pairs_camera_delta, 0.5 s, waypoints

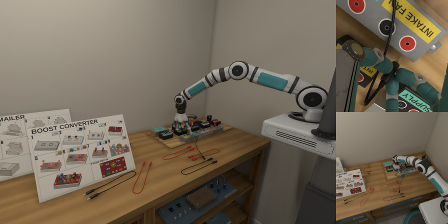R 100 137 1342, 6 91 42, -94 19 -28, 10, tips 0 -12 132, 101 -33 138, 8 10 132, -8 11 132, -101 -33 138. Base. Camera 570, 4 -96 -28

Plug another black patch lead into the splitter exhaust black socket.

position x=+82 y=-54 z=+40 rotation rx=+1.4 ry=+3.0 rz=+3.3 grip=-3 thumb thumb_x=+0 thumb_y=+2 thumb_z=-1 index index_x=+0 index_y=+0 index_z=+0 middle middle_x=+0 middle_y=+0 middle_z=-1 ring ring_x=+1 ring_y=-2 ring_z=-1 little little_x=+0 little_y=+0 little_z=+0 | base forward=+0 left=+0 turn_left=+0.0
